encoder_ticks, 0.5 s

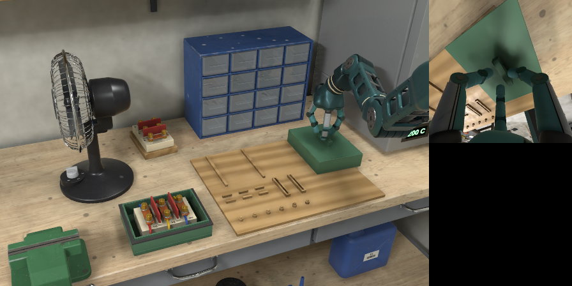R joints 53 38 62 29 -73 131, 449 -410 90, 0 0 -100, -99 11 0, 32, tips 0 -25 153, 21 12 153, -21 12 152. Torso joints 824. Base. Camera 12 836 833, 48 -70 -53, -82 -57 2
2655,2478,2755,2384,1222,3535,32,0,-25,153,21,12,153,-21,12,152,824,0,0,2048

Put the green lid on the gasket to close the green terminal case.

2654,2478,2708,2392,1263,3511,32,0,-25,153,21,12,153,-21,12,152,824,0,0,2048
